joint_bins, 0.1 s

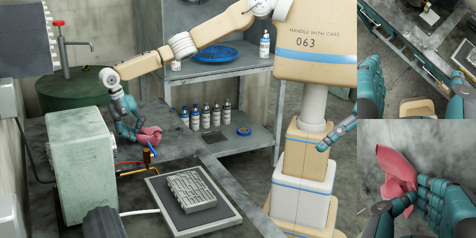R joints 23 57 32 58 -95 11, 342 -691 37, -19 25 -95, 59 -74 -31, 0, tips 0 -11 176, 43 12 182, 14 13 182, -14 12 182, -43 12 182. L joints 27 11 114 20 -103 108, 595 176 248, 53 -21 -82, -6 -98 21, 156, tips 0 97 180, 43 -93 183, 14 -93 183, -14 -93 183, -43 -93 183. Torso joints 677. Camera 1656 127 837, -82 -38 -44, -41 91 -2

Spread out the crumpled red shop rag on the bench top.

112 135 155 140 132 142 0 128 128 128 128 128 128 128 128 128 128 128 128 128 128 128 128 128 128 128 128 128 255 128 128 128 128 128 128 128 128 128 128 128 128 128 128 128 128
